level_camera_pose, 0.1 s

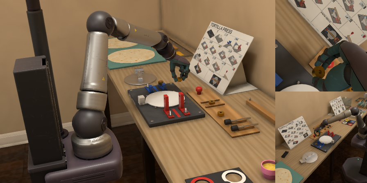R 157 590 1538, 0 100 0, 87 0 50, 20, tips 15 29 124, 24 63 126, 6 64 125, -10 42 56, -22 42 51. Base. Camera 682, -3 39 92, 100 7 0
R539647635500600500587500550020t500500500i500500500m500500500r500500500l500500500 B500500500

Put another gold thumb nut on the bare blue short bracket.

R522647643499600500568500573005t501511497i499494498m500496498
